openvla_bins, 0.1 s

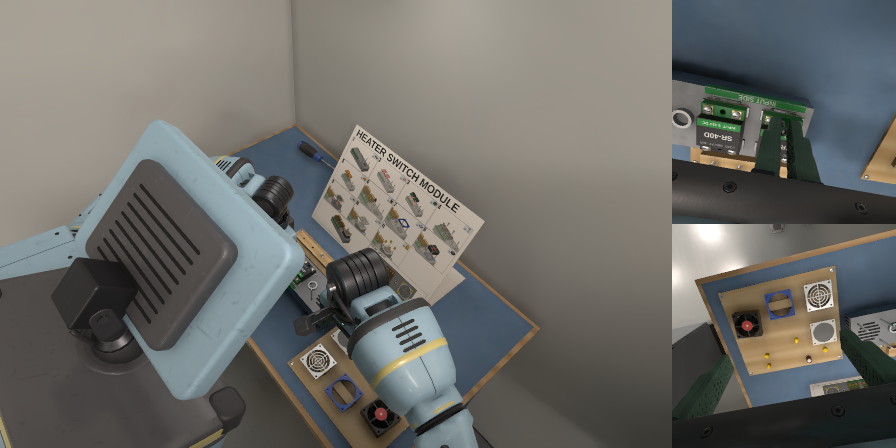R 22 210 786, -4 64 76, -64 -60 48, 110. L -148 73 1105, -6 62 78, -63 -63 45, 8. Base. Camera 973, 4 -64 -76

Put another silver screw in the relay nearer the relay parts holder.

128 128 128 128 128 128 255 128 128 128 128 128 128 0 128 128 128
